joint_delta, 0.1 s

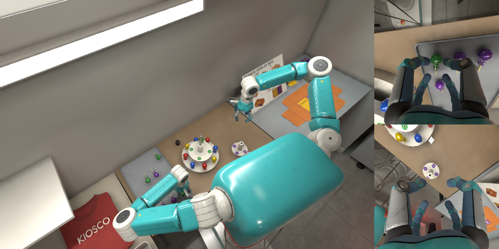R joints 110 58 -93 114 -68 76 -26, 392 -159 303, 0 0 -100, 16 -99 0, 56, tips 0 -35 123, 35 0 123, 0 34 123, -35 0 123. L joints 28 67 -56 139 56 -87 31, 259 282 63, 1 0 -100, -74 67 -1, 37, tips 0 25 123, 26 0 123, 0 -25 123, -26 0 123. Torso joints 503. Base. Camera -134 410 1163, 56 -26 -79, -45 -89 -3

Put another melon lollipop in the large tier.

R500500500500500500500501t500499500i500500500m500500500r500500500 L479481480467461521490501t500499500i500500500m500500499r501500500 B500500500
